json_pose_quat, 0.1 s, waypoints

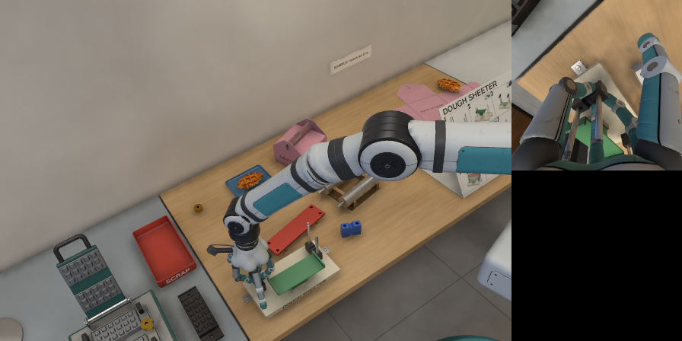R 649 332 820, -2 2 -100, -24 -97 -1, 18, tips 0 -17 146, 89 -29 145, 10 14 146, -10 14 146, -88 -29 145. Base. Camera 85 705 1846, 57 -45 -69, -71 -70 -13
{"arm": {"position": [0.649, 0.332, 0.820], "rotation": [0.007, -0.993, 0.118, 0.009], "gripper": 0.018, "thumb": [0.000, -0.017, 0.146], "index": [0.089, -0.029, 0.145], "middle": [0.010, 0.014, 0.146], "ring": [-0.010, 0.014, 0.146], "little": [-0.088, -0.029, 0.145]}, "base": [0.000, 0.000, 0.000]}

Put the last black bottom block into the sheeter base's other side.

{"arm": {"position": [0.649, 0.332, 0.816], "rotation": [0.007, -0.993, 0.117, 0.009], "gripper": 0.003, "thumb": [0.000, 0.001, 0.136], "index": [0.091, -0.030, 0.144], "middle": [0.008, 0.001, 0.141], "ring": [-0.008, 0.000, 0.140], "little": [-0.089, -0.029, 0.145]}, "base": [0.001, 0.000, 0.000]}
